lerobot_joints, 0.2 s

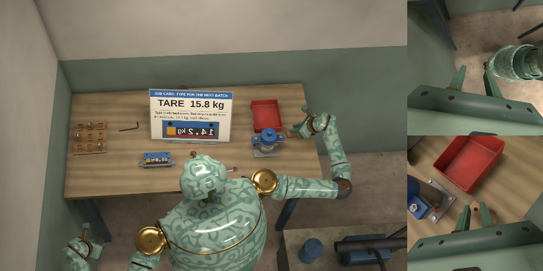R joints 116 125 -95 107 -94 84 -71, 327 -580 58, 52 25 -82, 43 -90 0, 22. L joints 119 135 -97 139 -106 100 -74, 258 419 44, 26 -34 -90, -75 -66 3, 41. Torso joints 208. Base. Camera -379 330 1841, 42 -26 -87, -48 -88 2
{"right_j1.pos": 115.5, "right_j2.pos": 125.2, "right_j3.pos": -95.1, "right_j4.pos": 106.7, "right_j5.pos": -94.2, "right_j6.pos": 83.9, "right_j7.pos": -70.9, "right_grip.pos": 20, "left_j1.pos": 119.5, "left_j2.pos": 134.5, "left_j3.pos": -96.7, "left_j4.pos": 138.9, "left_j5.pos": -105.8, "left_j6.pos": 100.2, "left_j7.pos": -73.8, "left_grip.pos": 37, "t1.pos": 208.2, "forward.pos": 0.0, "left.pos": 0.0, "turn_left.pos": 0.0}

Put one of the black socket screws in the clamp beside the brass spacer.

{"right_j1.pos": 115.9, "right_j2.pos": 125.4, "right_j3.pos": -97.3, "right_j4.pos": 107.1, "right_j5.pos": -94.1, "right_j6.pos": 81.7, "right_j7.pos": -70.5, "right_grip.pos": 20, "left_j1.pos": 119.5, "left_j2.pos": 134.5, "left_j3.pos": -96.7, "left_j4.pos": 138.9, "left_j5.pos": -105.8, "left_j6.pos": 100.2, "left_j7.pos": -73.8, "left_grip.pos": 37, "t1.pos": 208.1, "forward.pos": 0.1, "left.pos": 0.0, "turn_left.pos": 0.0}
